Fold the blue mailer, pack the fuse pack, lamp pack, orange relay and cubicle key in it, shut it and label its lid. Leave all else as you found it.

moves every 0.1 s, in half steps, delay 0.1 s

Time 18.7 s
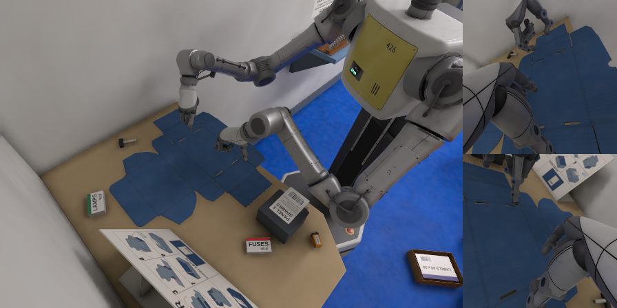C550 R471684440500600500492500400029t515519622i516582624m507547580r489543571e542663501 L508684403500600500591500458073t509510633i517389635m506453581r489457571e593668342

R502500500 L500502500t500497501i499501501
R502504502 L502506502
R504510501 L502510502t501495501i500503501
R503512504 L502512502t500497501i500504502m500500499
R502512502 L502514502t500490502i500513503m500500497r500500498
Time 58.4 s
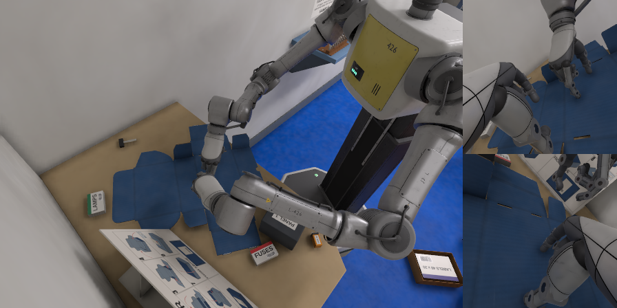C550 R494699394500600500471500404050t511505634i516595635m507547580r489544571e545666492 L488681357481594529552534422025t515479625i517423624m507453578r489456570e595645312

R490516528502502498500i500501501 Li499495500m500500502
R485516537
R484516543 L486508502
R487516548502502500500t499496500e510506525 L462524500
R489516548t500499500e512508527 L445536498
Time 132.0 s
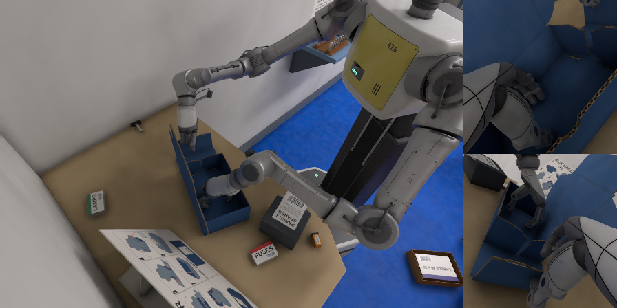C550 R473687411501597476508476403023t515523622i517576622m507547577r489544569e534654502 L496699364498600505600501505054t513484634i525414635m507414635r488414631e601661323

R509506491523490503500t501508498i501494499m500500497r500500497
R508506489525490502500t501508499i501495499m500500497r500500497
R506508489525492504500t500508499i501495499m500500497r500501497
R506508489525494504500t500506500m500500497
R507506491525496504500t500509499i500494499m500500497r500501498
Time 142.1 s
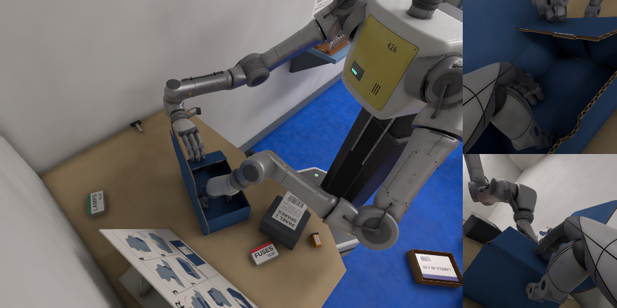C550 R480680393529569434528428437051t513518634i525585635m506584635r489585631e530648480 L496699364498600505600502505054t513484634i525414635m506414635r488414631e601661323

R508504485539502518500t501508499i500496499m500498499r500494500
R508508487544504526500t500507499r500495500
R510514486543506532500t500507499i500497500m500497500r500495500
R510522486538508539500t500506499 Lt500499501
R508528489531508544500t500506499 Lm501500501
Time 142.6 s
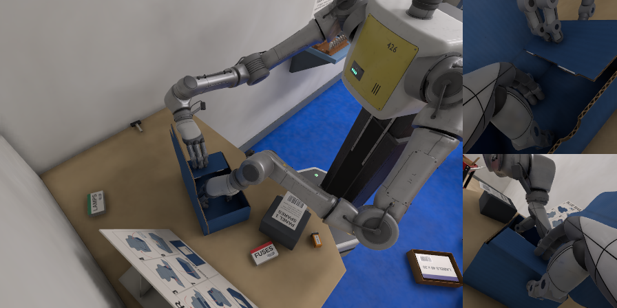C550 R481683391512591461536459416044t514521634i525580635m506582635r489579631e531649484 L496699364498600505600502505054t513484634i525414635m506414635r488414631e601661323

R508532489523508547500t500505500
R507532491513508549500t500505500
R501532496501506548500t500506500i500499500 Lm500500501
R498528502491504548500t500508499i500498500m500499500
R495524505480504545500t501511498i500495499m500497499r500498500
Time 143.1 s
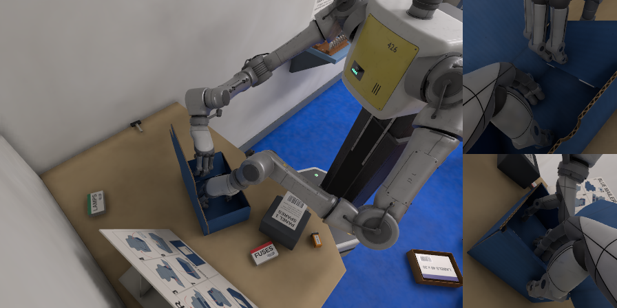C550 R481689389471593478539491408043t514521634i525580635m506581635r489578631e536656490 L496699364498600505600502505054t513484634i525414635m507414636r488414631e601661323

R495518505475504538500t501512498i500494499m500496499r500497500
R495516507474504530500t500511498i500494499m500496499 Lm500499500
R495514507477504522500t500511498i499494499
R493510507482502513500t500512498i499494499m500497500r500499500
R493508507486502504500t500512498i499494499m500497500r500498500
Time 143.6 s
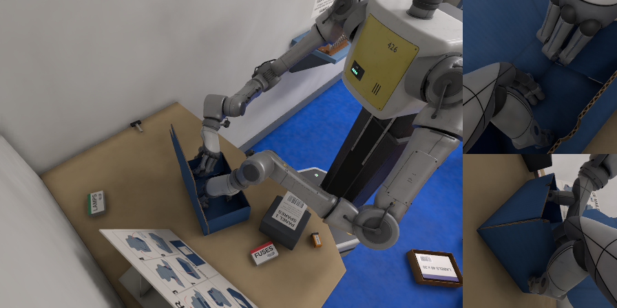C550 R479692390443574464539485409032t515528633i525575634m506576634r489575631e548668498 L496699364498600505600502505054t513484634i525414635m507414636r488414631e601661323

R495506507t500512498i500493499m500497500 Lt500500499m499500500
R495506505496500499500t499512497i500492498m500497499r500497500
R495508505t499512497i499491498m500496499r500497500
R495508505t499513497i499490498r500497500 Lt500499501
R496508503t499513497i499489498m500497500
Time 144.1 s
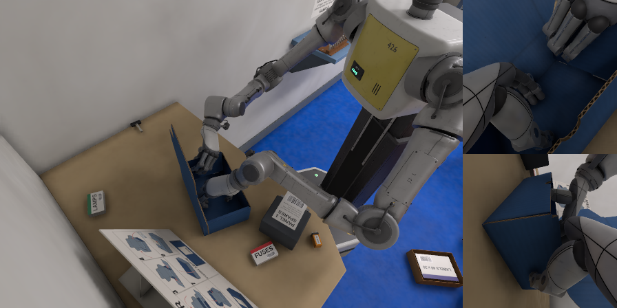C550 R478693392442570459539479410022t516534632i525572634m506571633r489571631e550670501 L496699364498600505600502505054t513485633i525414635m507415635r488414631e601661323

Rt499514496i499487497m500496500r500498500 Lm500499501
Rt499516495i499486496m500495499r500498500
R496510501t499518494i498485496m500495499r500498500
Rt499519494m500495499r500498500
R496510501500500500500t499520493i498485495m500495498
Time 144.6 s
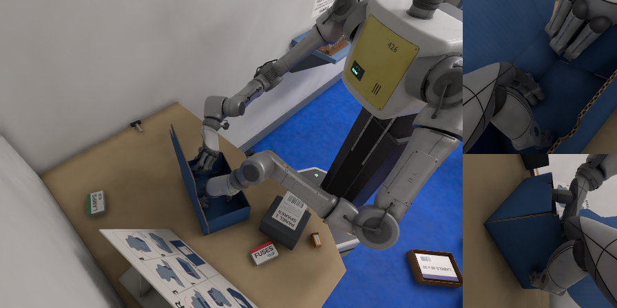C550 R478693392442570459539479410018t516536633i525570635m506569634r489568631e550670501 L496699364498600505600502505054t513484634i525414635m506414635r488414631e601661323

R496512501t499522493i498484495m500494498r500498500 Lt500500501
R498514500498502502500t499523492m500493498
R498516500499502504500t499522492m500494498r500495498
R498520500499502504500t498519493i499486495
R498524500499502504500t497516494i499488496m500496498r500496499
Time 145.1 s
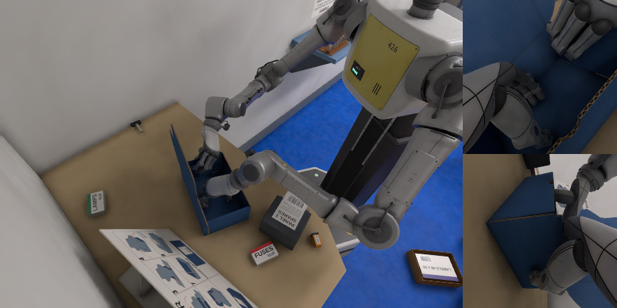C550 R478693392440568458539479410016t516537633i525569635m506568634r489567632e551671501 L496699364498600505600502505053t513484634i525414635m506414636r488414631e601661323

R498526500499502504500t497514496i499490497r500497499 Lt500501500
R500526500499502504500t496513496i499493498m500498499
R500526500497502505500t496512496i499495499
R500530500497502507500t501513496i499496499m500500501
R500532500497502507500t501513496r500498499
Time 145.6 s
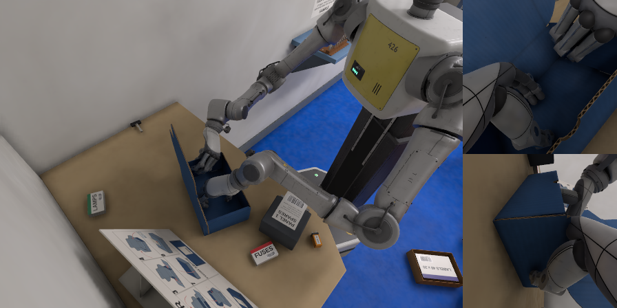C550 R478694392436564458539479410013t516536633i524565634m507566633r489566631e553672502 L496699364498600505600502505054t513484634i525414635m506414635r488414631e601661323

R500534500497500507500t501512496i500497499
R500534500497500508500t500511497i500498499
Rt500510498r500499500
R500534500t500509498i500499500m500501500
Rt500509498
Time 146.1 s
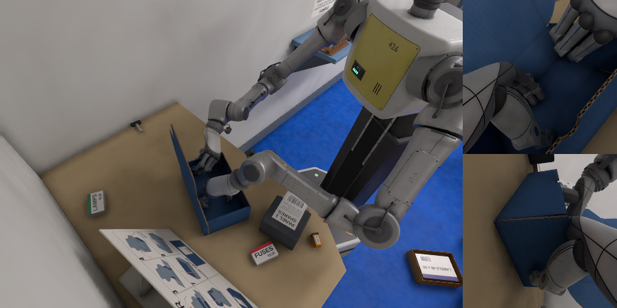C550 R478694392435564459537479409012t516536633i524563633m507566634r489566631e554673501 L496699364498600505600502505054t513484634i525414635m506414635r488414631e601661323

Rt500508498i500501501 Lm500501500
Rt500507498m500501500
Rt500506498i500502500 Lt500501501
R498528500495496509500t501512496i500498499m500499500r500498499
R498524502497496507500t502523491i499492496m500496498r500497499
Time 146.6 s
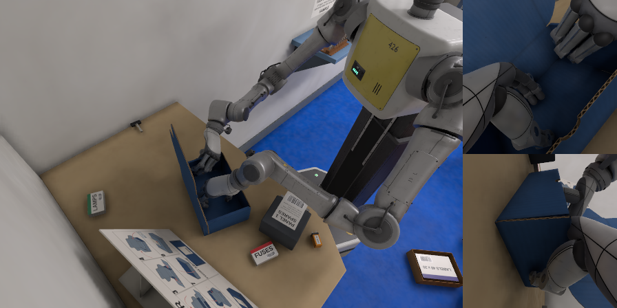C550 R478695392436565459537479409015t516535633i524565634m507568634r489565631e554674500 L496699364498600505600502505054t513484634i525414635m506414635r488414631e601661323

R498520502499498506500t503529488i499489496m500494498r500496499
R498518502497498507500t503528488
Rt503529488i499489497m499495499
Rt503529488i498489496
R498520500t503529488
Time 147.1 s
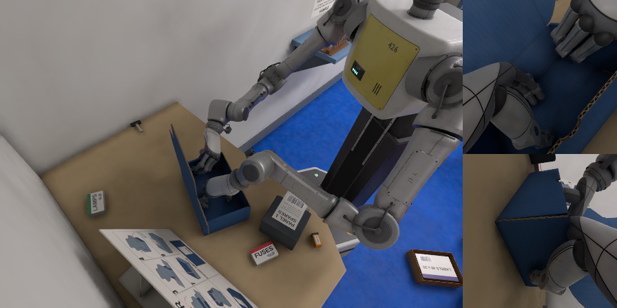C550 R478695392436565460537480409009t516537633i525561633m506564633r489565631e554673501 L496699364498600505600502505054t513484634i525414635m506414635r488414631e601661323

R498522500t503529487
R498524500495496507500t503529487
R498526500493496509500t503529487
R498528502494498511500t502524490i499493497m500498499 Lt500502501
Rt501519494i500496499m500499500r500497499
R498530500494496511500t501514495i500498499m501500500r500498499 Lt500502500
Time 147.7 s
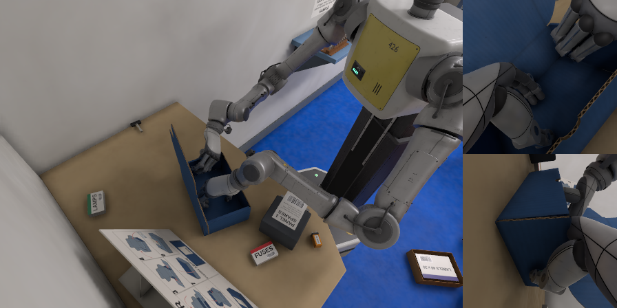C550 R478695392435565460536480409009t516537633i523561633m506563633r489565631e555674500 L497699364498600505600502505053t513483634i525414635m506414635r488414631e601661323

R498532500t501512496i500499500m500501500 Lt500503500
R498534502494496513500t500510497i500501500
Rt500510497m500501500r500499500 Lm500499500
R500536502492498515500t501511497
Rt501513496i500498499
R500538502t501515495i500497499m500499500r500497499
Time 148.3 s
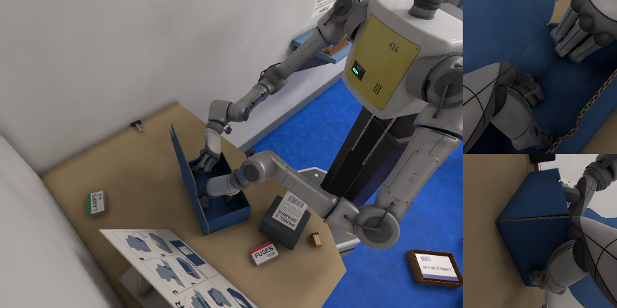C550 R478695392435564460536479409011t516536633i524562633m506565634r489565631e555674500 L497699364498600505600502505053t513483634i525414635m506415635r488414631e601661323

R500540502492496517500t501515495
Rt501516495i499496499m500498500
Rt501516495 Lt499503501
R500542502493496519500t501516495
Rt501515495i500497499
R500540502492496517500t501513496i500498500r500498499 Lt499504500
R500538500494496515500t501513497
R498536500494496515500t501512497i500499500m500500499
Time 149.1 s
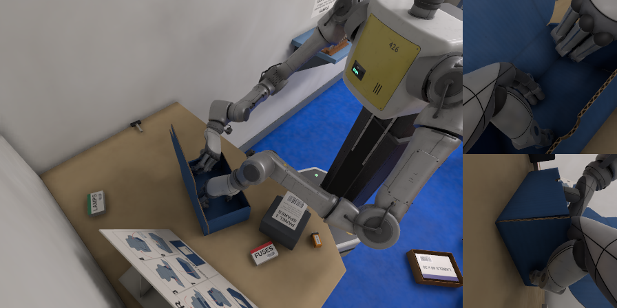C550 R478695392435564460535479409010t516537633i524561634m506564634r489565631e555674500 L497699364498600505600502505053t513483634i525414635m506414635r488414631e601661323

Rt501511497m500501500
Rt501509497i500500499r500499500 Lt499504501
Rt500508498i500501500
Rt500508497
R498530502494496511500t500505499
R498520500497494507500t500501500i500499500r500499500
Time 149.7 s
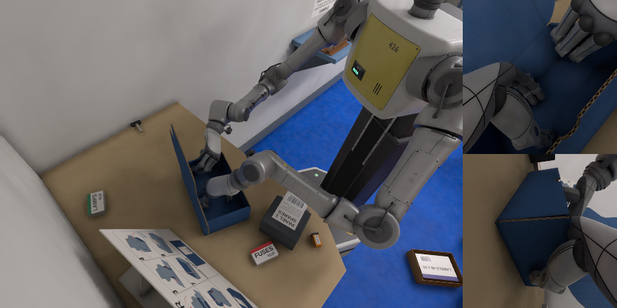C550 R478695392435565460536479409012t516536634i524563634m506565634r489566631e555674500 L497699364498600505600502505053t513483634i525414635m506414635r488414631e601661323

R496510501500492500500t500499500r500501500
R494506501501492494500t500501500r500501500 Lm500499501
R494506501503494492500i500499500m500499500r500500499
R494506503504494489500r500499500
R496506503504496489500t500500501i501504501m500500501r500497500
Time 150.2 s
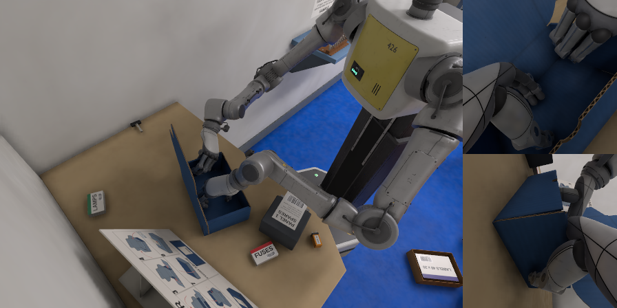C550 R478696392443571460538480410013t516534634i524562634m506565634r489566631e550670501 L496699364498600505600501506054t513485634i525414635m506416635r488414631e601661323

R498506502t500501500r500496500
Rt501511497i500498500m500499500r500498499 Lt500502501m500498501
Rt502523492i498489497m500496498r500496499
R498504500t504532486i498483494m500493497r500495498 Lm500497501
Rt503531486
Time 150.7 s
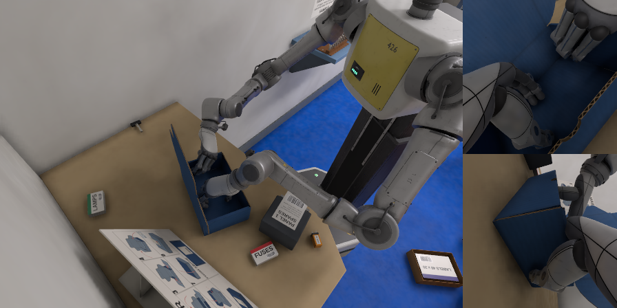C550 R477696392446574460538480410006t517538634i524559634m506563634r489564631e548668501 L496699364498600505600502505054t513484634i525414635m506415635r488414631e601661323

Rt503531486m500494498r500495498
Rt503531486 Lt500503500
Rt503531486
R502506500t503531486
Rt503531485
Rt503531485 Lm501496500
Rt503531485
Rt503530486m499494497 Lt500502500
R502506498t503530486
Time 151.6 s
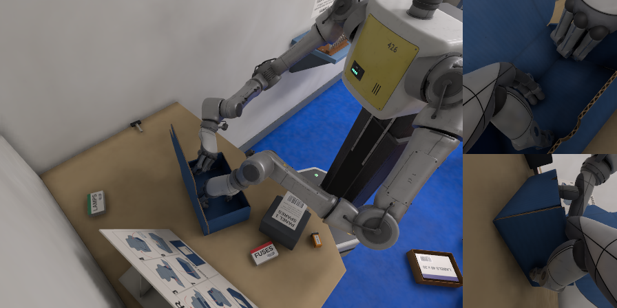C550 R477697393445574461538480410004t517540633i525558633m507561634r489564631e548668501 L496699364498600505600502505055t513484634i525414635m507413635r488414631e601661323

Rt503530486 Lm500498501
Rt503531486 Lt500496500i500502500m499500500
Rt503531486 Lt500492500i500504500m499502500
R502510498496498501500t503531486 Lt500492500
R502514500496498503500t503531486 Lt500492500
R502518500496498503500t503531486 Lt500494500
R502522500495498505500t502527489i498491497m500495498 Lt500496500i500499500m500502500
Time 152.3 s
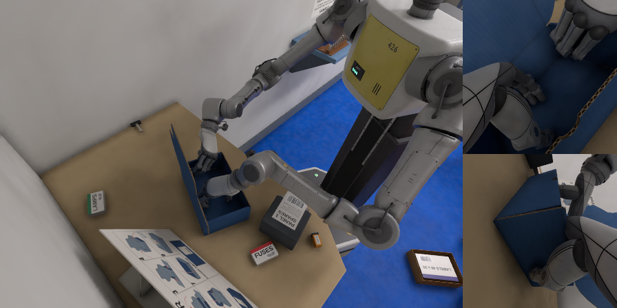C550 R477697392445573461538480410004t517539634i525558633m506561634r489564631e548668501 L497699364498600505600502505051t513483633i525418635m506414635r488414631e601661323

R502526500495498505500t501512496i499496498m500498499r500498499 Lt500497500
R502528500495498505500t500500499i500501500m500501500r500501500 Lt500498500i500498500
R502532500495498507500t500500499 Lt500499500
R502532500t500501500i500501500m500501500r500501500 Lt500499501
R502532502495498509500t500502500 Lt500499501m500501501
